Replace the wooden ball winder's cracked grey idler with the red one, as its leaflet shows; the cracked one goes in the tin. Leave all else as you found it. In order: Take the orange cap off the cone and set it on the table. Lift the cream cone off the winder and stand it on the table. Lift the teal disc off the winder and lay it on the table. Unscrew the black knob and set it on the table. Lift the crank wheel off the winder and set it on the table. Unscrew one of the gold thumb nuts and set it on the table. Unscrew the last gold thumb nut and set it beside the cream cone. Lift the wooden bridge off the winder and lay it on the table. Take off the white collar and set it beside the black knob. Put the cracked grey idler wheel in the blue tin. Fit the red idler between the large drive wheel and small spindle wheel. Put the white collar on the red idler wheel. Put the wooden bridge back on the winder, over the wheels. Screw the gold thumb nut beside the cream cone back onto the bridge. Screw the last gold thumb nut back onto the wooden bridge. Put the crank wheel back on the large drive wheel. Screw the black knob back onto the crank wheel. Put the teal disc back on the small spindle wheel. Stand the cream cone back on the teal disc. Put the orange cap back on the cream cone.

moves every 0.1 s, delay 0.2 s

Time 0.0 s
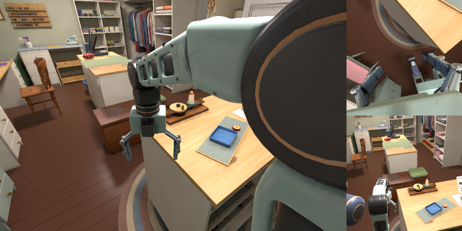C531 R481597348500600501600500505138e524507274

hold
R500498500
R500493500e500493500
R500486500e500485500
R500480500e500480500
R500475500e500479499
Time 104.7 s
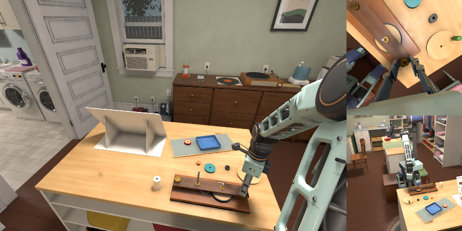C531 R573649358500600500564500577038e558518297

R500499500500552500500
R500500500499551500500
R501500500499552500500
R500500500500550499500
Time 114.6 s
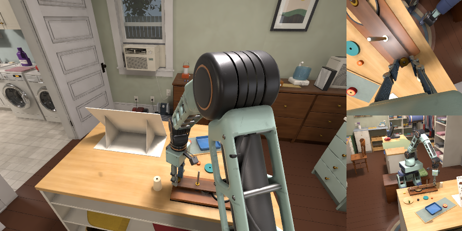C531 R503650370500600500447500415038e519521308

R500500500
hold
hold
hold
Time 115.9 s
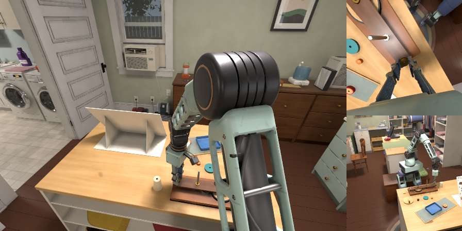C531 R503650370500600500456500410025e520521308

R500500499500445501500
R500500499500444501500
R500500499500444501500
R499500499500445501500e518502504
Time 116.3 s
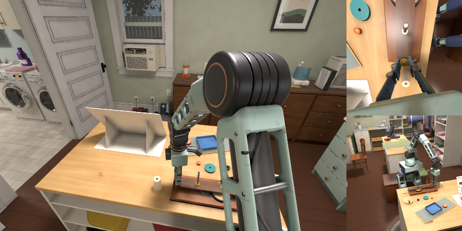C531 R503650370500600500523500403025e524521309

R499500499500444501500
R499500499500444501500
R499500499500444501500
R499500499499444502500
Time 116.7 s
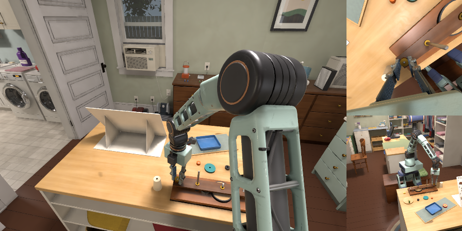C531 R503650370501600500593499463025e532522311

R499500499499443502500
R499500499500444502500e521506506
R499500499500444502500
R499500499499445502500
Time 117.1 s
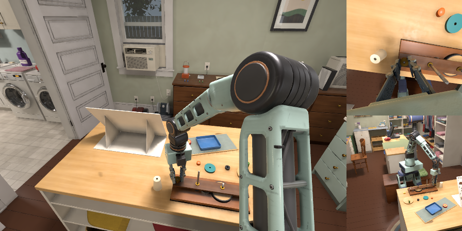C531 R503650370501600500593499537025e537523313

R499500499499443501500
R499499499499444501500
R499499499499444501500e523511507
R499499499499445502500
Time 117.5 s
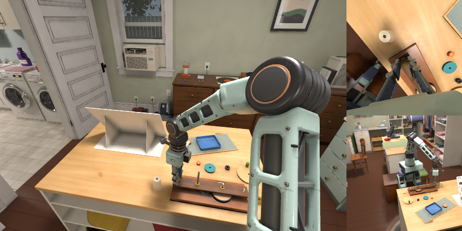C531 R503650370501600501533499594025e545526315

R498499499499444502500
R498499499499443501500
R498499499500443501500
R498499499500444501500e522517507
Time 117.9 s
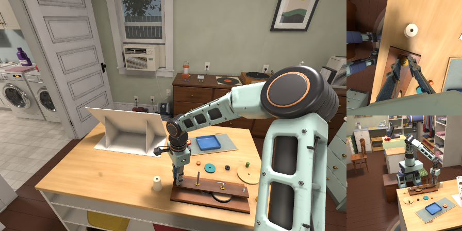C531 R503650370501600500450500587025e554531318

R498499499500444501500
R498499499499446502500
R498499499499459501500
R498499499500476501513
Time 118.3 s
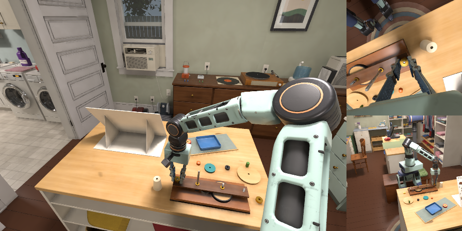C531 R504650370501600500401501510025e564539322

R498499499500488501500
hold
hold
R500500500500503500500
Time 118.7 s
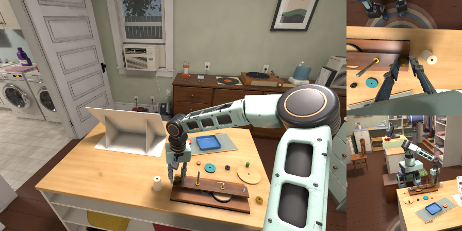C531 R503650370500600500401500487038e566541323

R500500500500512500500
R500500500499524500500
R500500499499539500500e490491497
R500501500500550500500
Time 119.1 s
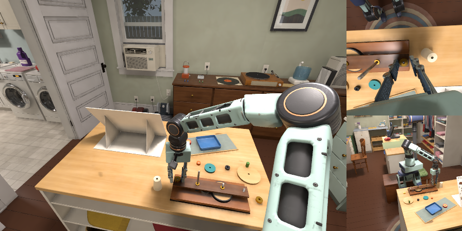C531 R503650370500600500400500500038e565540322

R500500500500555499500
R500500500500557499500
R500500500500556500500
R500500500499556500500e484489494
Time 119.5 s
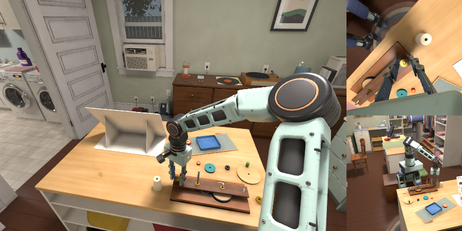C531 R503650370500600500427500569038e559534320

R500500500499556499500
R501500501500556499500
R500499500500556499500
R501499500500557499500e483492495
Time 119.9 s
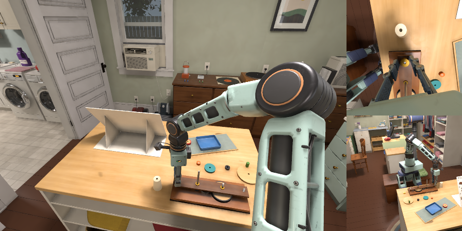C531 R503650370500600500504500600038e551529317

R500500501500556500500
R501501500500556500500
R500500500500556499500
R500500499499555499500
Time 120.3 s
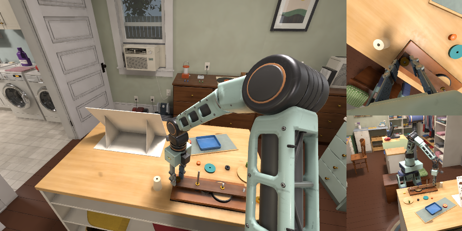C531 R503650370500600500579500561038e543525314

R500500500500556500500
R500500501500557500500
R500499500500555499500e487497496
R501500500500556499500
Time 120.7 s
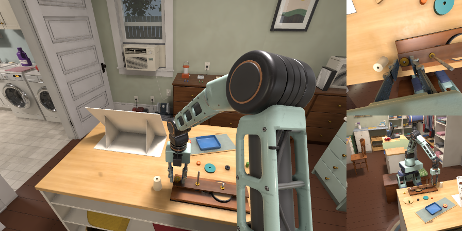C531 R503650370500600500598500481038e534522312

R501500500500557500500
R500500500500555500500
R500500500500556499500
R500500500500555499500
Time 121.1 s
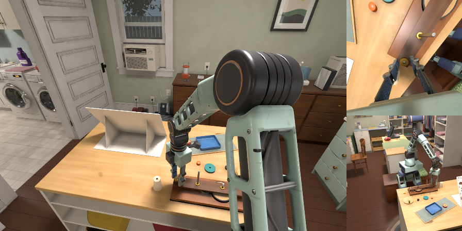C531 R503650370500600500549500413038e528521310

R500500500500556500500
R501500500500553500500e489500498
R501500500500540499500
R500500500500525499476
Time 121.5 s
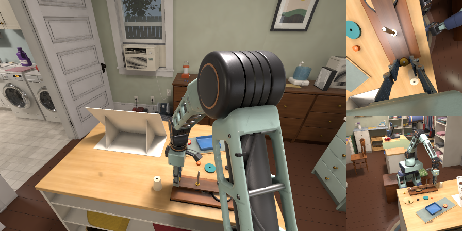C531 R503650370500600500467500405038e521520308

R499500500500511500500
R500500500500503500500
hold
hold
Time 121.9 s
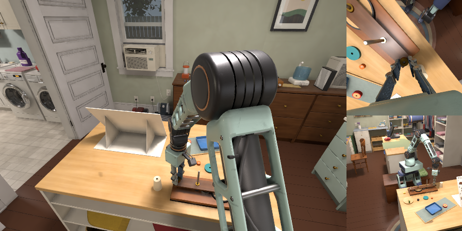C531 R503650370500600500439500421026e518520308

hold
hold
hold
R500500500500488500500
